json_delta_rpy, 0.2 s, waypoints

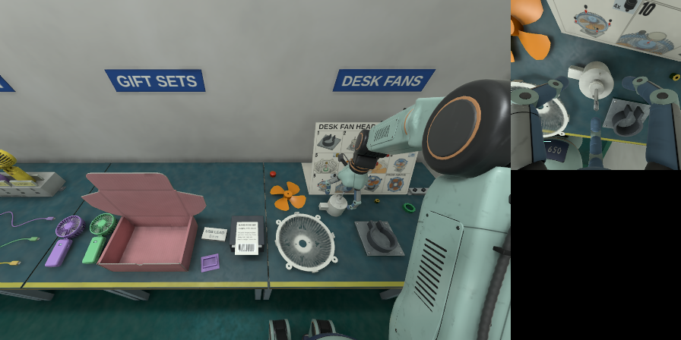R 465 -124 112, -1 0 -100, -30 -95 0, 88, tips 0 -53 147, 45 26 147, -45 26 147. Base. Camera 53 210 708, 67 0 -74, 0 -100 0

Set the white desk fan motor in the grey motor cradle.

{"arm": {"position": {"x": 1.5, "y": -0.3, "z": -20.8}, "rotation": {"roll": 0.0, "pitch": -0.2, "yaw": 0.0}, "grip": 0.56, "thumb": {"thumb_x": 0.0, "thumb_y": 5.8, "thumb_z": -0.5}, "index": {"index_x": -5.9, "index_y": -2.6, "index_z": -0.5}, "middle": {"middle_x": 5.9, "middle_y": -2.6, "middle_z": -0.5}}, "base": {"forward": -0.2, "left": 0.0, "turn_left": 0.0}}
